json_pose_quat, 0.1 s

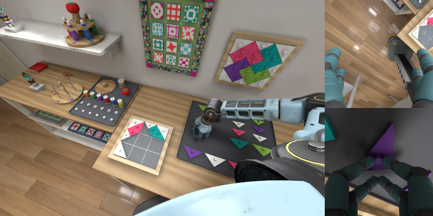R 359 -327 29, 1 11 -99, -100 8 0, 9, tips 18 -13 131, 19 12 131, -19 5 131, -19 -8 131. L 472 390 553, 0 0 -100, 0 -100 0, 112, tips 19 66 131, 19 -66 131, -19 -66 131, -19 66 131. Base. Head -21 52. Camera 123 -27 686, 57 -22 -79, -36 -93 0
{"right": {"position": [0.359, -0.327, 0.029], "rotation": [0.040, -0.676, 0.735, 0.036], "gripper": 0.009, "thumb": [0.018, -0.013, 0.131], "index": [0.019, 0.012, 0.131], "middle": [-0.019, 0.005, 0.131], "ring": [-0.019, -0.008, 0.131]}, "left": {"position": [0.472, 0.390, 0.553], "rotation": [0.000, -1.000, 0.000, 0.001], "gripper": 0.112, "thumb": [0.019, 0.066, 0.131], "index": [0.019, -0.066, 0.131], "middle": [-0.019, -0.066, 0.131], "ring": [-0.019, 0.066, 0.131]}, "base": [0.000, 0.000, 0.000], "head": [-0.368, 0.908]}

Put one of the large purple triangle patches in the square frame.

{"right": {"position": [0.359, -0.327, 0.036], "gripper": 0.000, "thumb": [0.018, -0.005, 0.128], "index": [0.019, -0.001, 0.126], "middle": [-0.019, -0.007, 0.125], "ring": [-0.019, 0.005, 0.125]}, "left": {"position": [0.472, 0.391, 0.553]}}
